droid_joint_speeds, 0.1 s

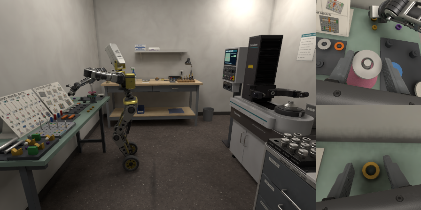R joints 89 17 -116 53 -108 33 48, 716 -138 13, 68 9 -73, 14 -99 1, 52. L joints 103 10 -84 125 -124 100 100, 385 -45 211, 74 -16 -65, -21 -98 0, 51. Torso joints 406. Base. Camera -49 2057 501, -16 -95 -27, -99 17 0

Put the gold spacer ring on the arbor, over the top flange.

[-0.10, -0.04, -0.02, -0.06, -0.10, -0.08, 0.09, 0.53, -0.29, -0.04, -0.43, 0.13, -0.48, -0.07, 0.25, 0.63, 0.000, 0.000, 0.000, 0.00]
